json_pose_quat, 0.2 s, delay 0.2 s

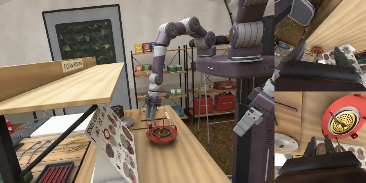R 474 0 896, 24 11 -96, -45 89 -1, 30. L 212 437 1018, 24 -43 -87, 86 50 -1, 94. Base. Camera 554 886 1271, -2 -97 -23, -99 5 -10
{"right": {"position": [0.474, 0.000, 0.896], "rotation": [0.132, -0.228, 0.964, 0.026], "gripper": 0.030}, "left": {"position": [0.212, 0.437, 1.018], "rotation": [0.217, 0.482, 0.839, -0.129], "gripper": 0.094}, "base": [0.000, 0.000, 0.000]}

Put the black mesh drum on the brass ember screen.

{"right": {"position": [0.526, -0.095, 0.905], "rotation": [0.172, -0.137, 0.976, 0.009]}}
